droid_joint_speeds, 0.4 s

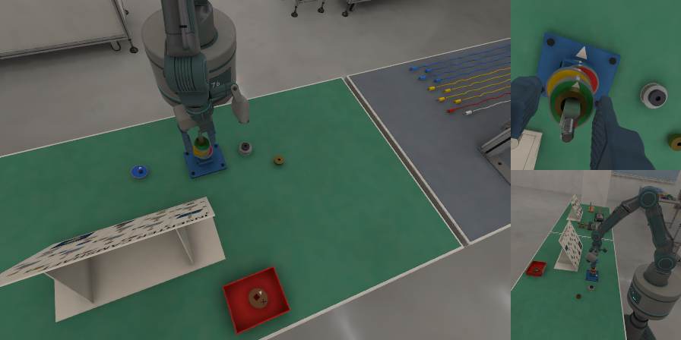R joints 30 26 120 9 36 -20, 437 -205 121, 2 9 -100, 29 95 9, 52. Torso joints 204. Base. Camera 828 -401 746, -33 34 -88, 62 78 7

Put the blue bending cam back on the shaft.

[0.01, -0.26, -0.10, -0.06, 0.37, 0.07, 0.31, 0.000, 0.000, 0.000, 0.000]
